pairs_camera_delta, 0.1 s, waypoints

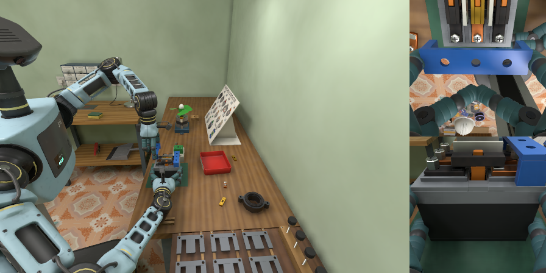R -166 160 822, -8 -36 93, 100 -2 8, 105, tips 19 -60 131, 19 61 132, -19 60 132, -19 -59 132. L -228 59 812, -3 88 47, 8 47 -88, 82, tips 19 48 131, 19 -51 131, -19 -6 124, -19 4 124. Base. Camera 582, 3 -88 -48

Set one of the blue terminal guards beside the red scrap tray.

R: position x=+0 y=+7 z=+4 rotation rx=-0.7 ry=-0.7 rz=+0.1 grip=-14 thumb thumb_x=-1 thumb_y=+45 thumb_z=+0 index index_x=+0 index_y=-70 index_z=-9 middle middle_x=+0 middle_y=-69 middle_z=-10 ring ring_x=+0 ring_y=+67 ring_z=-9 | L: position x=+1 y=-2 z=+0 rotation rx=-0.1 ry=+0.4 rz=+0.0 grip=-14 thumb thumb_x=+0 thumb_y=-46 thumb_z=-11 index index_x=+0 index_y=+67 index_z=-26 middle middle_x=+0 middle_y=+28 middle_z=-21 ring ring_x=+0 ring_y=-26 ring_z=-20 | base forward=+0 left=+1 turn_left=+0.0
